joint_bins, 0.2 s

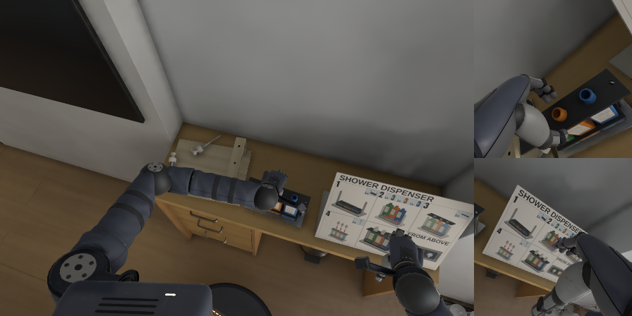R joints 81 92 -86 133 -121 60 -130, 430 -350 1143, 0 0 -100, 100 0 0, 96, tips 15 -12 123, 21 106 124, 4 106 125, -13 107 122, -28 104 102. L joints 62 14 -89 90 26 -81 85, 548 -16 978, 0 1 -100, -100 -6 0, 56, tips 15 -13 124, 24 -83 125, 7 -83 125, -10 -40 65, -21 -39 59. Torso joints 862. Base. Camera 157 -108 1995, 40 24 -89, 42 -90 -6

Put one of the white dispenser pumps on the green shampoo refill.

128 127 128 128 127 129 129 255 128 128 128 128 128 128 128 128 128 128 128 128 128 128 128 133 153 132 150 137 135 113 149 128 130 128 128 129 128 128 129 128 128 128 128 128 128 128 128 128 128 128
